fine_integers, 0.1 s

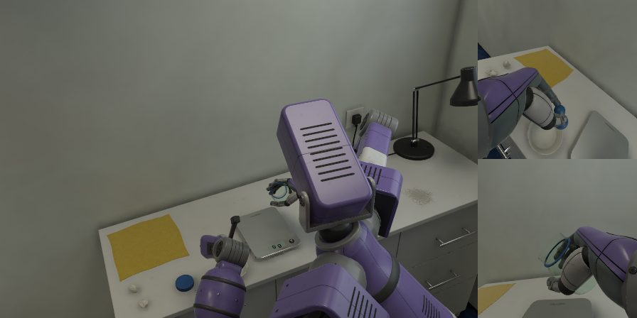R 384 -400 135, 88 23 -43, 44 -73 52, 30, tips 15 22 123, 20 73 124, 4 62 124, -12 68 120. L 441 -132 159, -1 -79 -61, -97 -14 19, 8, tips 15 -31 124, 15 -61 125, 7 -45 63, -10 -43 56. Camera -30 694 1078, 36 -75 -56, -92 -39 -7
38376,-40015,13510,22661,10581,15587,3012,1509,2219,12258,2043,7301,12391,419,6162,12360,-1239,6808,12002,44145,-13163,15945,18203,-14435,7077,790,1510,-3057,12446,1533,-6147,12539,665,-4545,6301,-990,-4338,5550

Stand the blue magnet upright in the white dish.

34838,-41572,13396,23445,9221,16921,1489,1778,5157,11534,1983,5971,12224,500,5287,11989,-1240,6305,11873,43566,-14067,14662,18807,-16087,6388,0,1716,-5189,11745,1838,-4232,11834,661,-4551,6299,-989,-4346,5553
